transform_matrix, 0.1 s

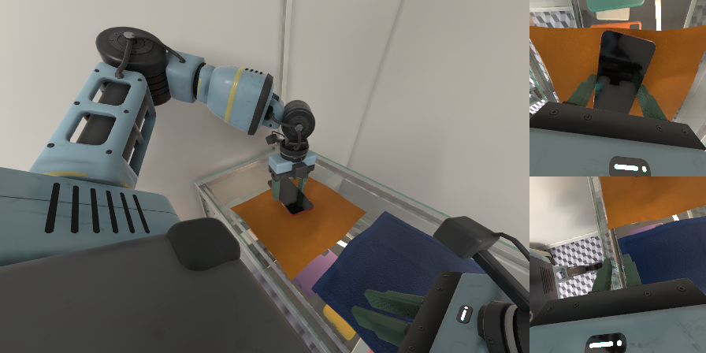R 326 41 108, 4 58 -82, 100 -5 1, 22. L 464 314 48, 0 1 -100, 96 -28 0, 72. Base. Camera 166 67 386, 52 61 -60, 77 -64 0
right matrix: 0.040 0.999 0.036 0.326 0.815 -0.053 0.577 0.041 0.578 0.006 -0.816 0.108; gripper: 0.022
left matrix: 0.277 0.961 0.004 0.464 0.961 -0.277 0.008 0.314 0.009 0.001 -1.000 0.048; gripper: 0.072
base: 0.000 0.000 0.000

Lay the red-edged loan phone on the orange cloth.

right matrix: 0.040 0.999 0.036 0.325 0.815 -0.053 0.576 0.040 0.577 0.006 -0.816 0.108
left matrix: 0.124 0.992 0.002 0.440 0.992 -0.124 0.009 0.292 0.009 0.001 -1.000 0.049; gripper: 0.063
